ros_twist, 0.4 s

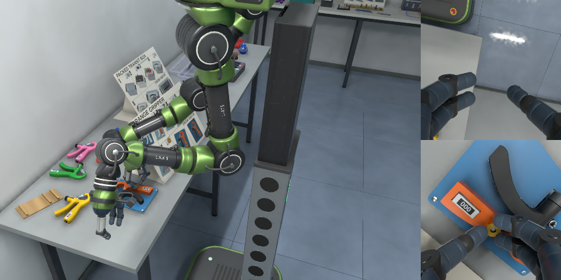R 402 89 51, 2 1 -100, 65 76 2, 6, tips 0 -12 144, 12 11 146, -12 11 146. L 276 451 223, 0 -2 -100, -11 99 -2, 33, tips 0 26 146, 12 -24 146, -12 -24 146. Base. Camera -203 1043 1035, 25 -78 -57, -95 -32 3

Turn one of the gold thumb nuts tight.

right_twist: {linear: {x: -0.002, y: 0.006, z: 0.001}, angular: {x: -0.01, y: 0.00, z: -2.02}}
right_gripper: {position: 0.000}
right_thumb: {thumb_x: 0.000, thumb_y: -0.008, thumb_z: 0.004}
right_index: {index_x: 0.000, index_y: 0.006, index_z: 0.004}
right_middle: {middle_x: 0.000, middle_y: 0.004, middle_z: 0.002}
left_twist: {linear: {x: 0.000, y: 0.000, z: 0.000}, angular: {x: 0.00, y: 0.00, z: 0.00}}
left_gripper: {position: 0.033}
left_thumb: {thumb_x: 0.000, thumb_y: 0.000, thumb_z: 0.000}
left_index: {index_x: 0.000, index_y: 0.000, index_z: 0.000}
left_middle: {middle_x: 0.000, middle_y: 0.000, middle_z: 0.000}
cmd_vel: {linear: {x: 0.000, y: 0.000}, angular: {z: 0.000}}
